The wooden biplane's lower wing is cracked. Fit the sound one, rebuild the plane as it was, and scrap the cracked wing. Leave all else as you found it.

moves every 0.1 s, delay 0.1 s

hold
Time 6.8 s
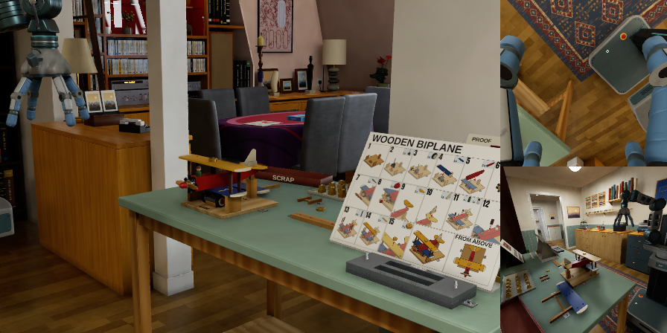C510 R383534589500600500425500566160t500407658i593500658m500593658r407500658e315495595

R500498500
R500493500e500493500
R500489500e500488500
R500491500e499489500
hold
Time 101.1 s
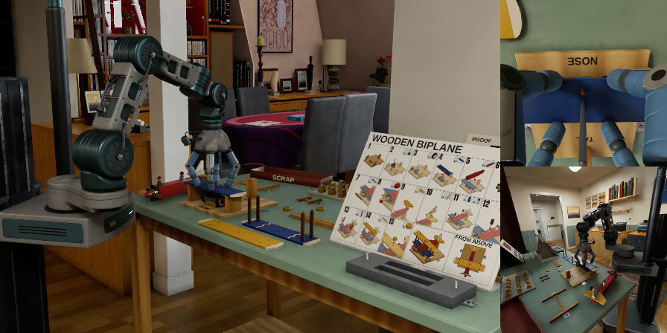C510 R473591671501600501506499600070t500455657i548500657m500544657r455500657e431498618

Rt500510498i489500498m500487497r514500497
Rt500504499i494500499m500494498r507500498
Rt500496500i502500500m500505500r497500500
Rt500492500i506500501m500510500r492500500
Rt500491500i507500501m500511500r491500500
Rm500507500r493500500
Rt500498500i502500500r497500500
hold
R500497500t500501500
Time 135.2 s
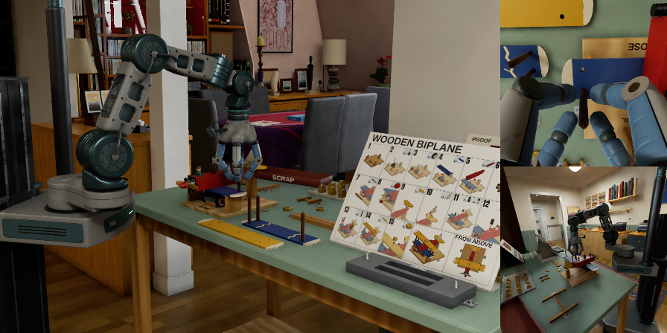C510 R492582654500600502505498600028t500477657i523500658m500524657r476500657e436497612

R500473500
R501460499t500501500i498500500m500499500r501500500
R505459492t500502499i496500498m500497499r502500499
R511468484t500501500i499500500m500500501r500500501
R518486473t500501500i497500499m500498500r502500500
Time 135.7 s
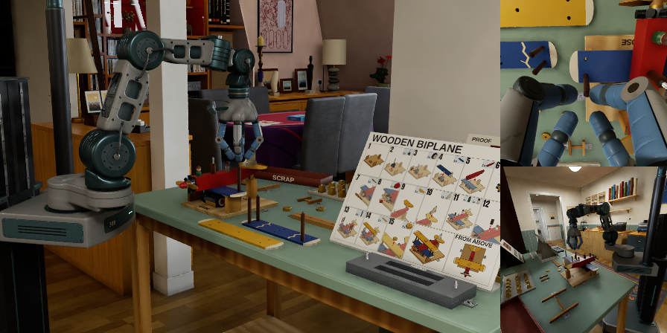C510 R494566652501600502505498600026t500478657i521500657m500522657r477500657e434495611

R525503464t500504498i493500497m500494497r506500497
R528514458499500501500t500500501i499500500m500499500r501500500
R529518457t500499501i502500501m500501501
R529518457
R529518457i503500501
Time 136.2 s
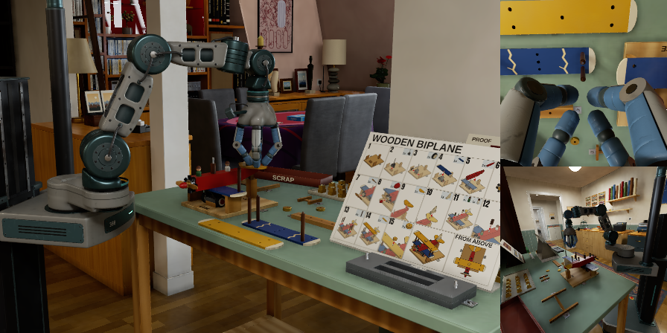C510 R507569633499600501505499600024t500478657i520500657m500521657r479500657e440498606

R529518457499500499500
R529518458
R528518458
R529518458
R528518458
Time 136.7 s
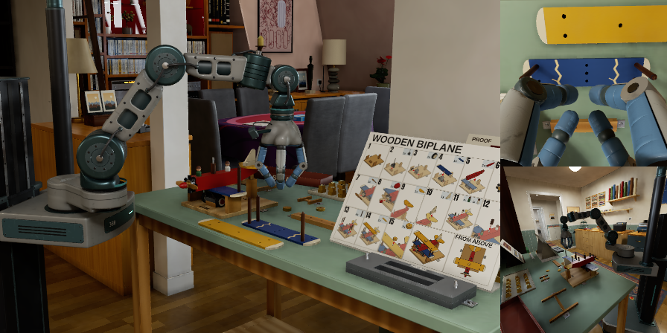C510 R522578610499600501505499600025t500478658i522500657m500522658r479500657e451504601

R527517460
R522514468499500499500
R516509479
R508504490
hold
